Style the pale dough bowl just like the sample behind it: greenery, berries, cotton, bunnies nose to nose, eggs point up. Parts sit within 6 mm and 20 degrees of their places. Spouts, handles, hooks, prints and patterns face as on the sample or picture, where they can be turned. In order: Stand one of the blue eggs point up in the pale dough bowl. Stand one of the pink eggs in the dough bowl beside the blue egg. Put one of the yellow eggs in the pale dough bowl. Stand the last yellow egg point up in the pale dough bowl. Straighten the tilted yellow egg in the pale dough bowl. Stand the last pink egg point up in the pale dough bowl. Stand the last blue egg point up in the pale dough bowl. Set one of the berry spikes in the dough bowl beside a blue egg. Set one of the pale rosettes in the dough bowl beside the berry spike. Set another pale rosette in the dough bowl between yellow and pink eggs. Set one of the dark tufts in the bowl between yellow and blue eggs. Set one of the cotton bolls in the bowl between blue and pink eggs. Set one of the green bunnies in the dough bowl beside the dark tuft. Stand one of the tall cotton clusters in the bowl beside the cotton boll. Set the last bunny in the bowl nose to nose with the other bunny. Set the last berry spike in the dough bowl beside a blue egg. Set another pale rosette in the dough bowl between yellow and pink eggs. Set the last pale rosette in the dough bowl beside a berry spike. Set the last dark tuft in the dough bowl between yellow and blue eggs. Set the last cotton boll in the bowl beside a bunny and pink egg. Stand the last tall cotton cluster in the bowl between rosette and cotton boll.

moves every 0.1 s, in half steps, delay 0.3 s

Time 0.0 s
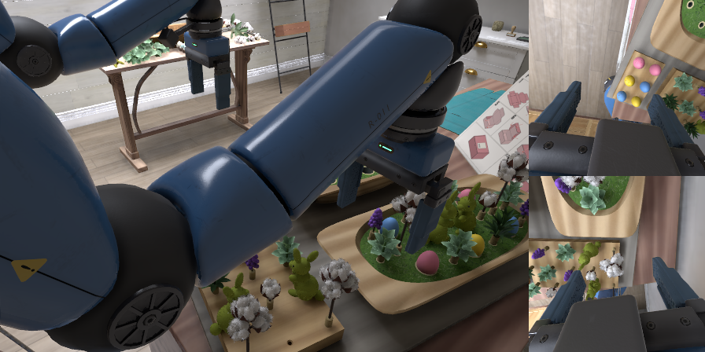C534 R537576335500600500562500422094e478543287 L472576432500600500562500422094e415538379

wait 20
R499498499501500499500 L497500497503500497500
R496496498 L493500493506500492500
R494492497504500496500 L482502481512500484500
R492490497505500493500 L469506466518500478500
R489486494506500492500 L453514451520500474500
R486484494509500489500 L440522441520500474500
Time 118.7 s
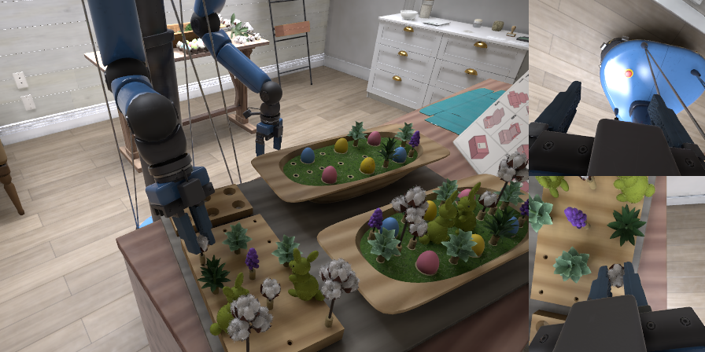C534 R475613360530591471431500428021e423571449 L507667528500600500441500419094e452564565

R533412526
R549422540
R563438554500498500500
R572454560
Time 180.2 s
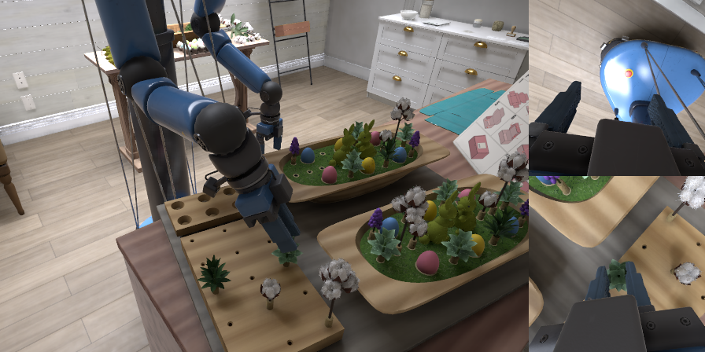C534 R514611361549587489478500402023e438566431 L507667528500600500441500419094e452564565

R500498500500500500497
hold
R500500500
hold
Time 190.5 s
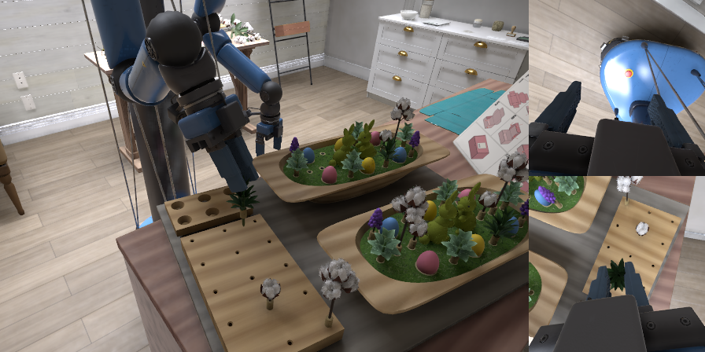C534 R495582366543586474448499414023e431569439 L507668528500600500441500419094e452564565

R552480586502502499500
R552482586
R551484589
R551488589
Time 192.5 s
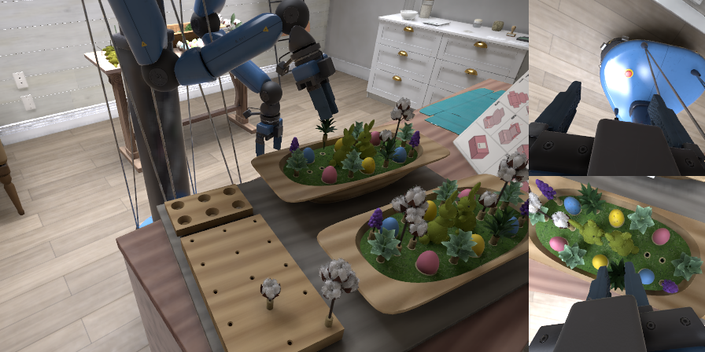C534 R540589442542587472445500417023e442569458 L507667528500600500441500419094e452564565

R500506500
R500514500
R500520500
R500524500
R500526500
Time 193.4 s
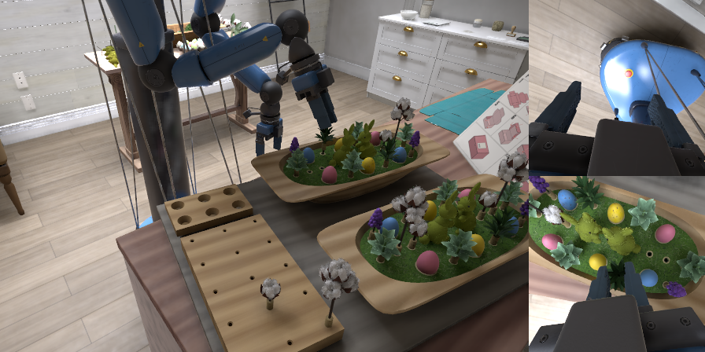C534 R540595442542587472445500417023e440569458 L507667528500600500441500419094e452564565

hold
hold
R500500500
hold
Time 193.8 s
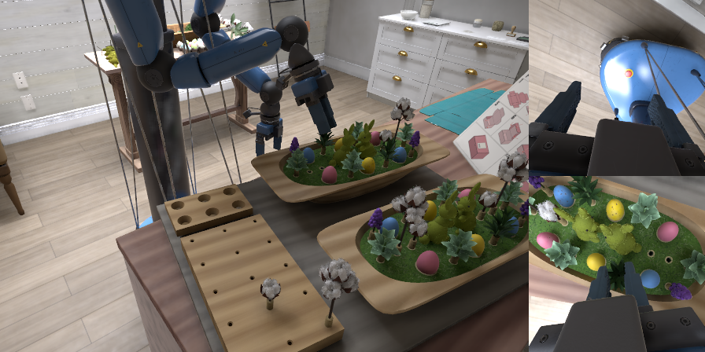C534 R540598442542587472445500417030e439569458 L507667528500600500441500419094e452564565

hold
hold
hold
R500486500
R499470498
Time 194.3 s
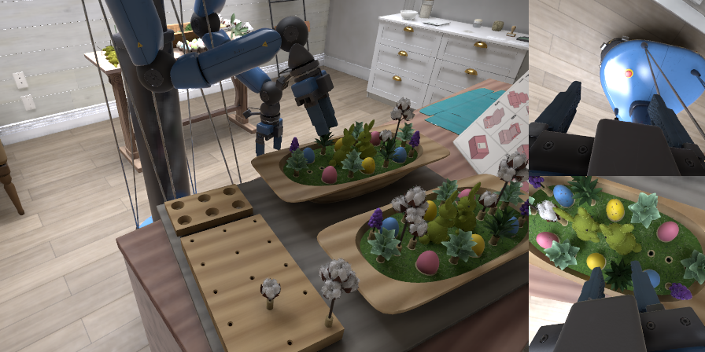C534 R540598442542587472445500417039e439569458 L507668528500600500441500419094e452564565

R494460483
R487458462501500502504
R478468435
R470482412501500502500
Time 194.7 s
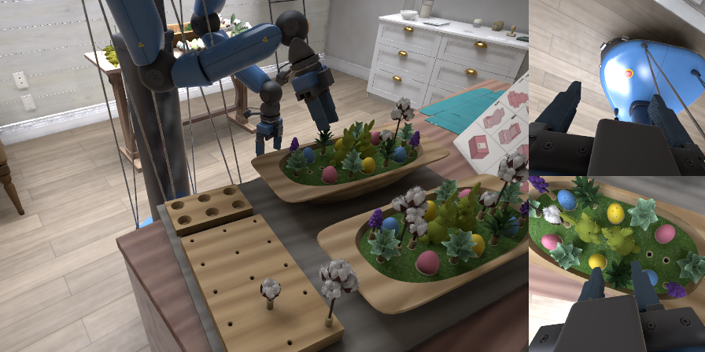C534 R540594441542587472445500417039e440569457 L507668528500600500441500419094e452564565

R466496401
R465506399501500502500
R466512401502502504500
R467514403
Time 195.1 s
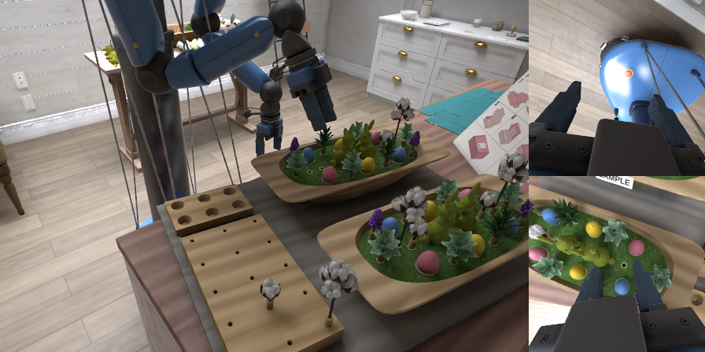C534 R535588426541587473445500417043e439569455 L507668528500600500441500419094e452564565

R469516402501500502500
R468518400
R466518401499500503500
R466518401
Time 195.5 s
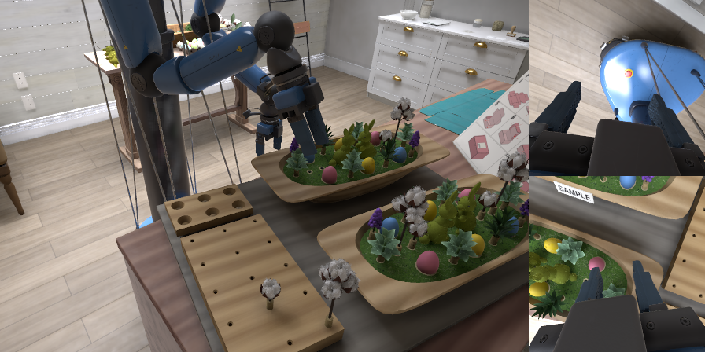C534 R527591404539588474445500417043e437569450 L507667528500600500441500419094e452564565

R467518403501500502500
R467516403501502502500
R467518403502502504500
R467520403
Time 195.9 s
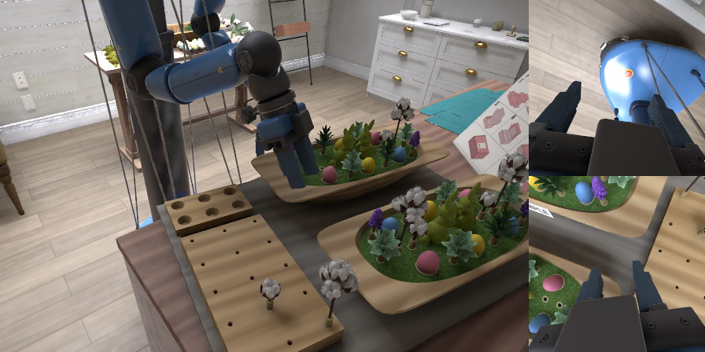C534 R520595382538589475445500417043e437569444 L507667528500600500441500419094e452564565

R467520403499500503500
R467522403499500503500
R470524408501500502500
R470524419
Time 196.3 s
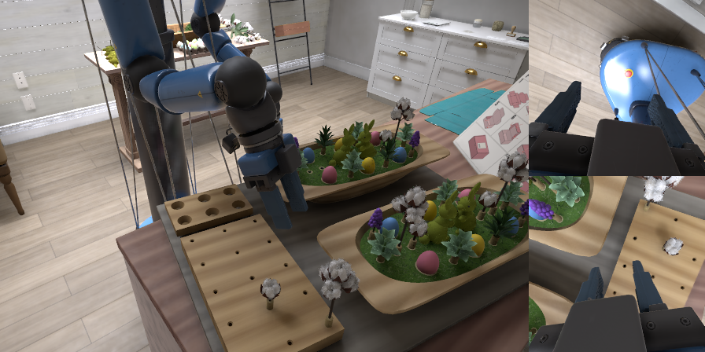C534 R512600360536590476445500417043e440566434 L507668528500600500441500419094e452564565

R480522443
R488518468
R496508488
hold
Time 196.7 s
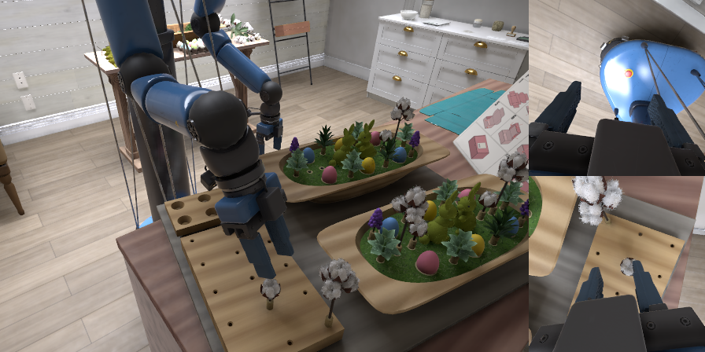C534 R506605341536591477445500417043e442561422 L507667528500600500441500419094e452564565

hold
hold
R500508500501500502497
R500518500
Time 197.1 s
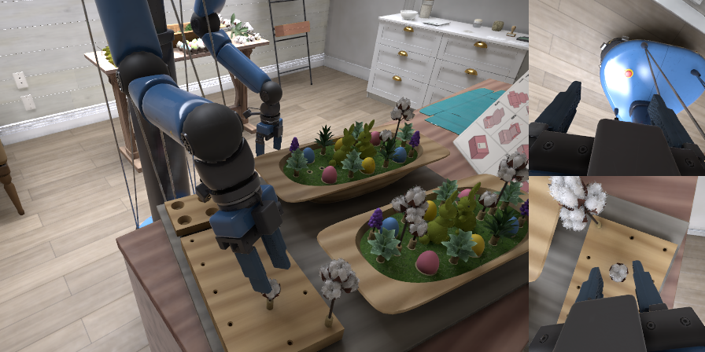C534 R505607338535591477445500417043e443560420 L507668528500600500441500419094e452564565

R500530500
R498538501
R498530501500500500497
R498518501
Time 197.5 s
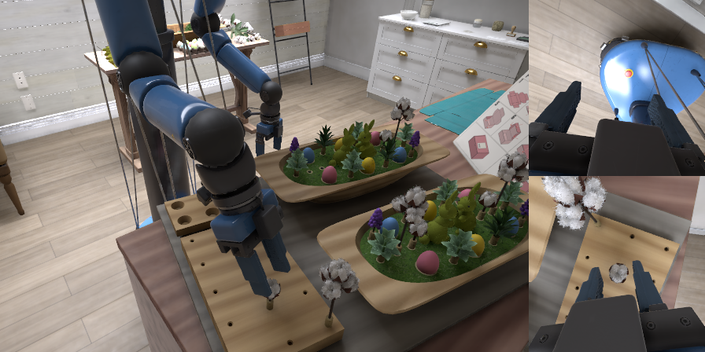C534 R505610338535591477445500417040e443560419 L507667528500600500441500419094e452564565

R500510500
hold
hold
R500498500500500500497
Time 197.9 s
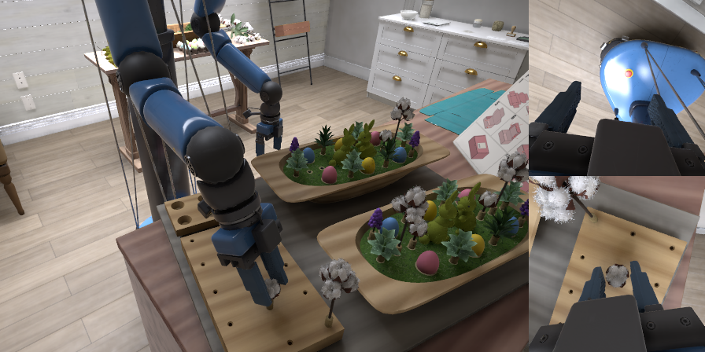C534 R505616338535591477445500417037e443560420 L507667528500600500441500419094e452564565

hold
R500498500500500500497
hold
R500500500500500500497
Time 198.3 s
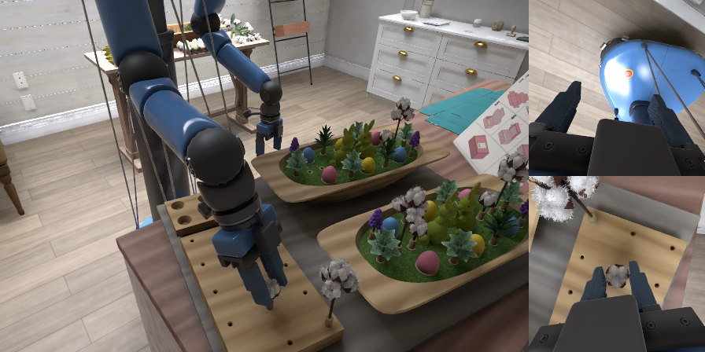C534 R505616338535591477445500417034e443560420 L507668528500600500441500419094e452564565

hold
R500500500500500500497
hold
R500498500500500500497
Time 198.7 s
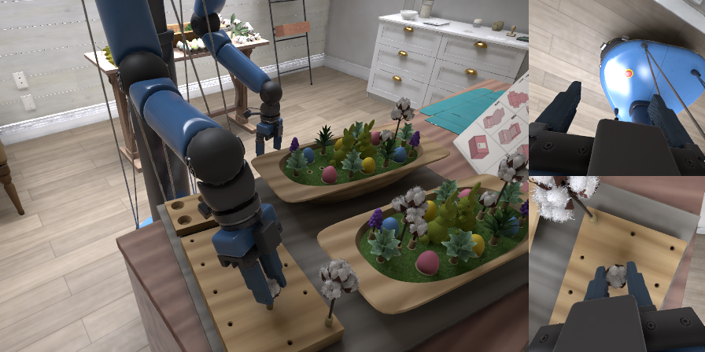C534 R505616338535591477445500417028e443560420 L507667528500600500441500419094e452564565

hold
hold
R498500501500500500497
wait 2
R500500500500500500497
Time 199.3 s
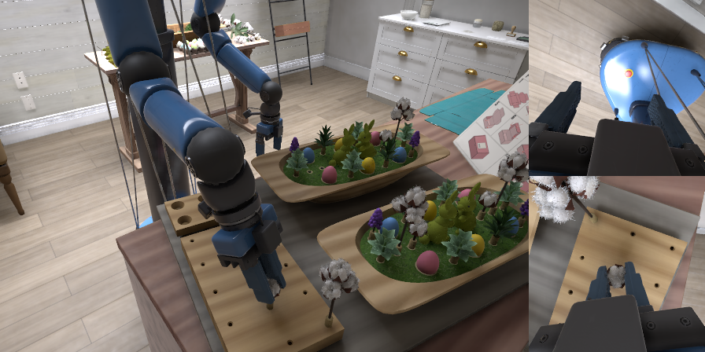C534 R505616338535591477445500417023e443560419 L507667528500600500441500419094e452564565

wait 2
R500496500497502499500
R500488500
R501476502500500500500
R502460504
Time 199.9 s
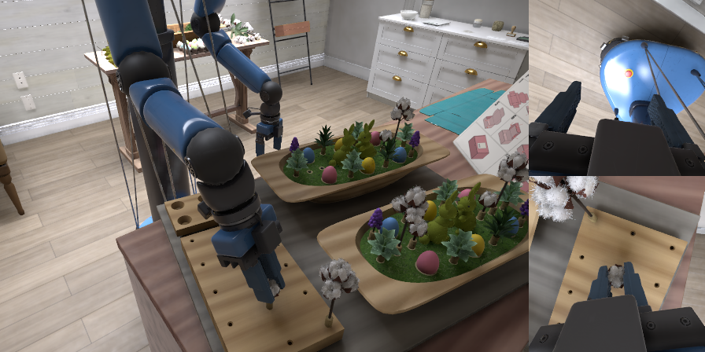C534 R505616338535591477445500417021e443560420 L507668528500600500441500419094e452564565

R505450511
R513448534500498500500
R521450559500496500500
R528458578500494500500
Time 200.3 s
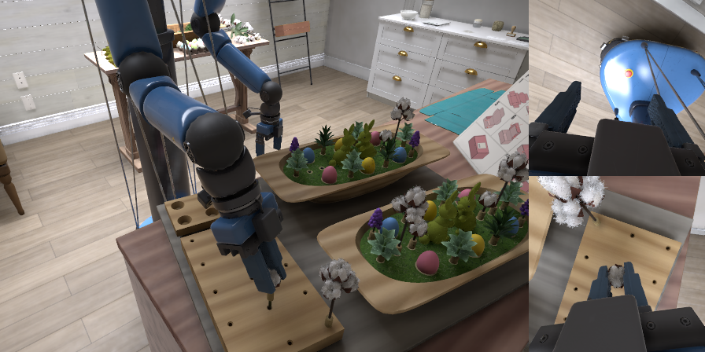C534 R505609339535591476444500417021e442560420 L507667528500600500441500419094e452564565

R532464587
R534468590500496500500
R534472590500494500500
R532476591502494499500
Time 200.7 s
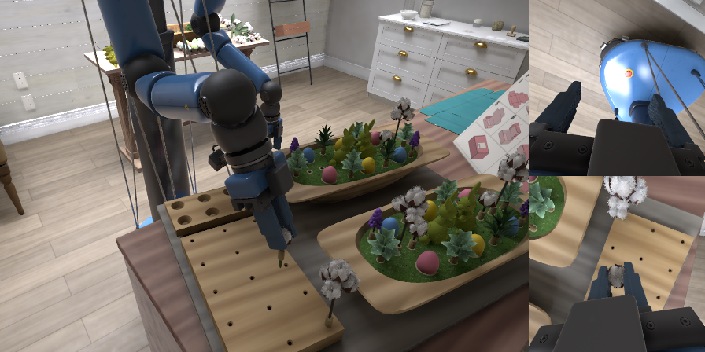C534 R510599352535591477447499415021e442563427 L507668528500600500441500419094e452564565

R532476591502494499500
R533478593502494499500
R535478592500494500500
R536482594500494500500
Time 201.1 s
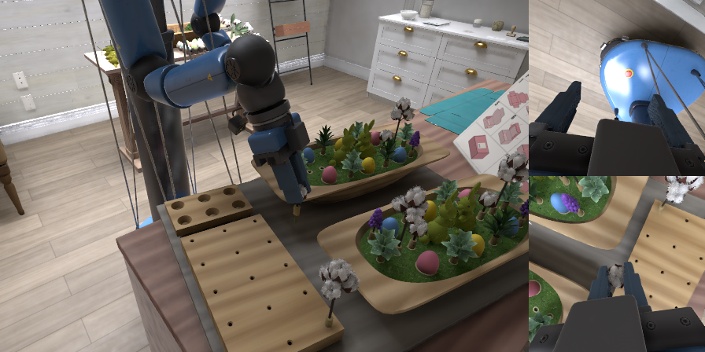C534 R517593373536591478450499414021e441566436 L507668528500600500441500419094e452564565

R536484594502494499500
R534488595503494501500
R533490593500494500500
R533498593500494500500
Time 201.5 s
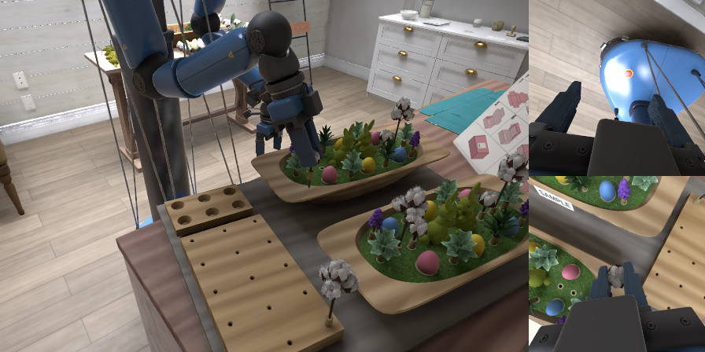C534 R525588393537590480454499411021e441568443 L507668528500600500441500419094e452564565

R532508591500494500500
R529524580
R522538561502496499500
R513538534
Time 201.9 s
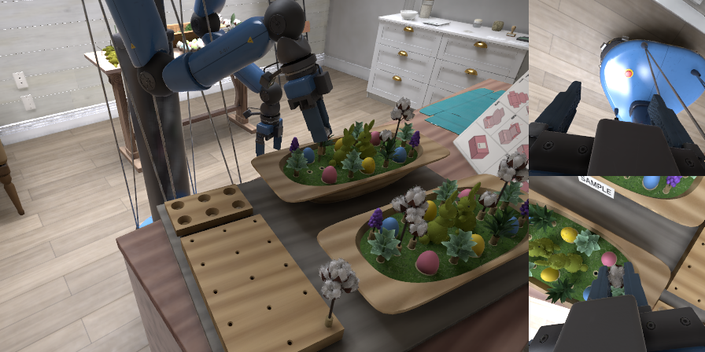C534 R533587414538591481457499410021e442568449 L507667528500600500441500419094e452564565

R504528513
R501514502
R500504500
hold
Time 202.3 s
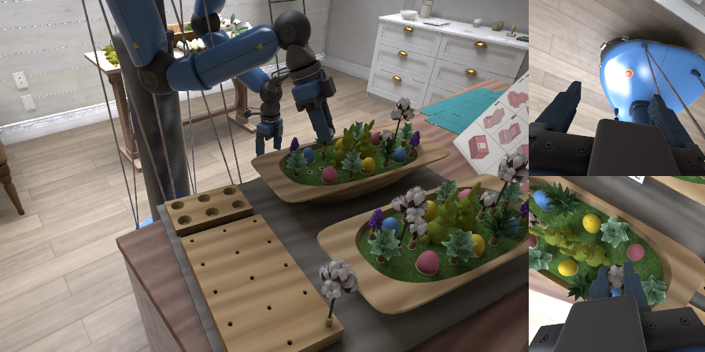C534 R537594425538591482459499409021e441569452 L507668528500600500441500419094e452564565

hold
R498506501
R499516503
R499522503
R498524501
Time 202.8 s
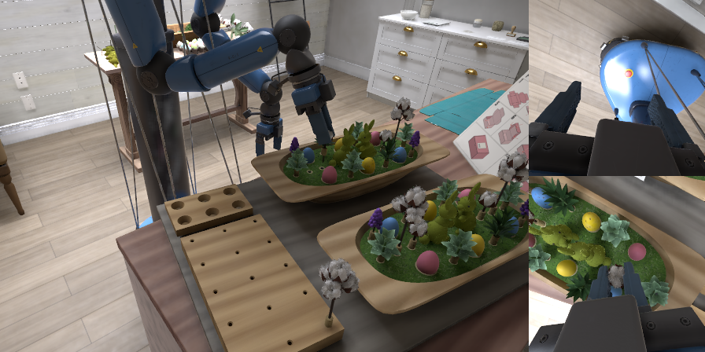C534 R537596425539591483459500409021e440569452 L507668528500600500441500419094e452564565

R500526500
R500526500
R500522500
R500512500500500500521
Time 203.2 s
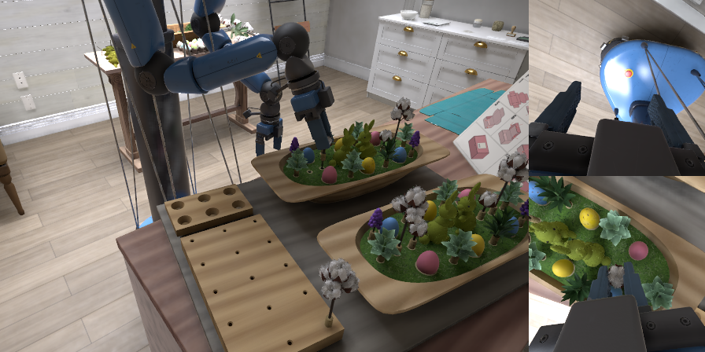C534 R536600426539591483460500409021e439569453 L507667528500600500441500419094e452564565

R500506500
hold
hold
hold
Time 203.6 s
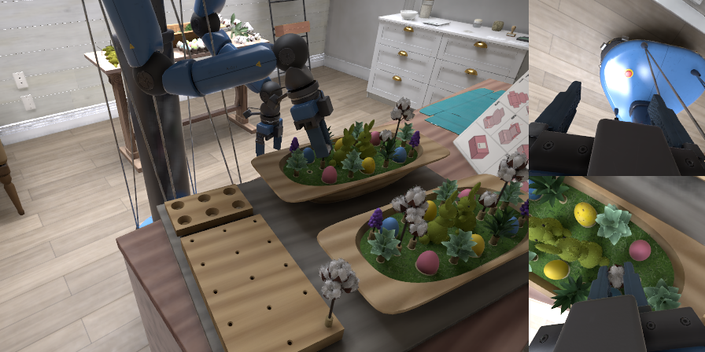C534 R536605426539591483459500409021e438569453 L507667528500600500441500419094e452564565

hold
hold
hold
hold
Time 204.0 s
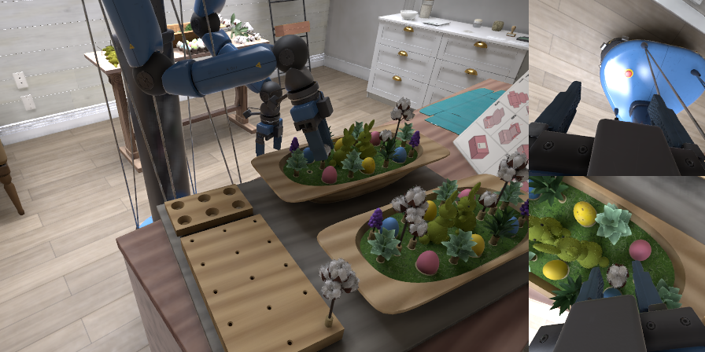C534 R536605426539591483459500409042e438569453 L507668528500600500441500419094e452564565

hold
hold
hold
hold
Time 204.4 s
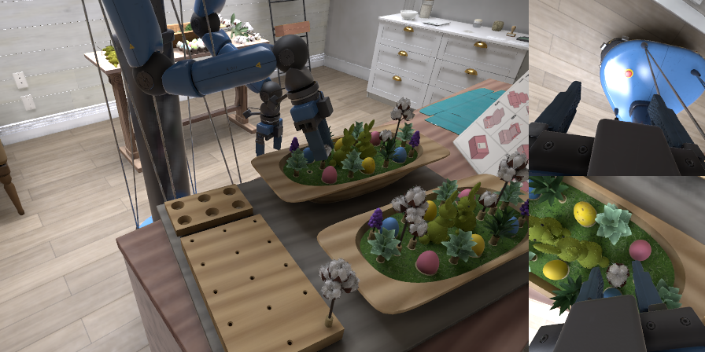C534 R536605426539591483459500409042e438569453 L507668528500600500441500419094e452564565

hold
hold
hold
hold
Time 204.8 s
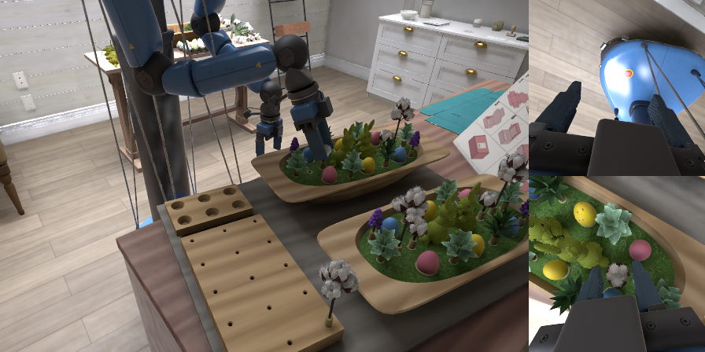C534 R537605426539591483459500409042e438569453 L507668528500600500441500419094e452564565

hold
hold
R500486500
R499472498
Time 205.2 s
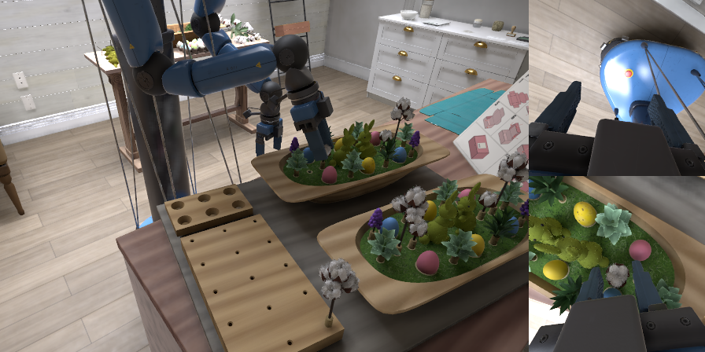C534 R537605426539591483459500409042e438569453 L507668528500600500441500419094e452564565

R499460489
R498452474501500497500
R495454445501502497500
R493462419498502496500
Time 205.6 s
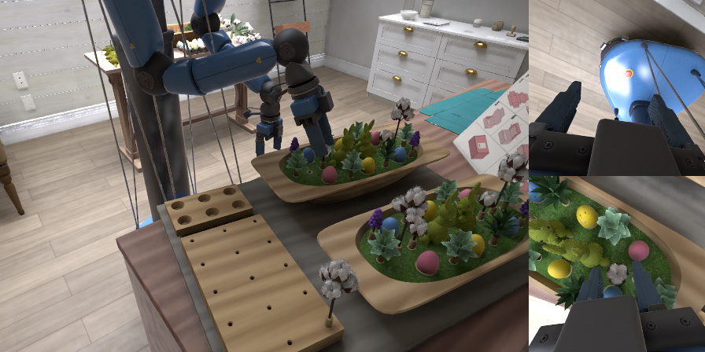C534 R536601425539591483460500409042e438569453 L507668528500600500441500419094e452564565

R492470403497502495500
R489478398498502496500
R490482395496504497500
R491486397496504496500
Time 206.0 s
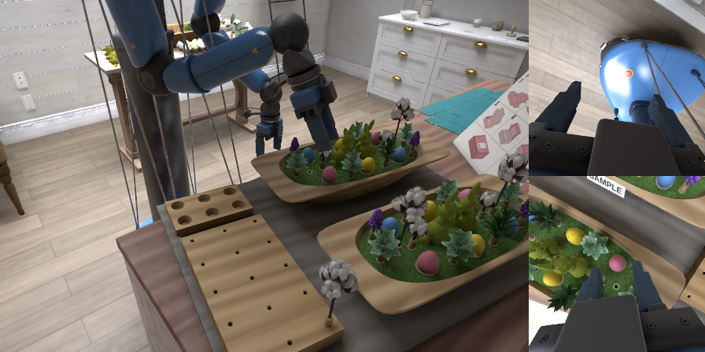C534 R535592412541589482459501409042e441568450 L507668528500600500441500419094e452564565

R491488397497502495500
R490488395497502495500
R492488394497504495500
R492490394497504495500
